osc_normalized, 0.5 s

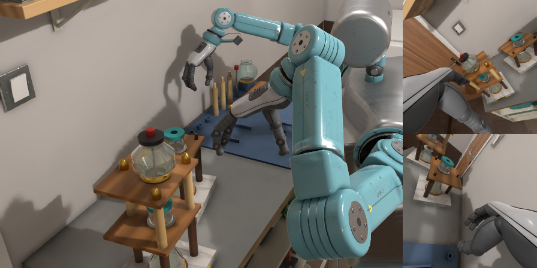R 562 -389 231, 0 0 -100, 76 66 1, 37, tips 15 21 124, 24 73 125, 6 73 125. L 341 269 401, 0 0 -100, -100 0 0, 96, tips 15 12 123, 21 -106 124, 4 -106 125. Base. Camera 280 1045 878, 17 -85 -50, -98 -17 -6

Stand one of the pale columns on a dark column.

[-0.054, -0.717, -0.136, -0.003, 0.004, -0.177, 0.22, 0.000, 0.000, 0.000, 0.000, 0.000, 0.000, 0.000, 0.000, 0.000, 0.000, 0.000, 0.000, 0.000, 0.000, 0.000, -1.00, 0.000, 0.000, 0.000, 0.000, 0.000, 0.000, 0.000, 0.000, 0.000, 0.000, 0.000, 0.000]
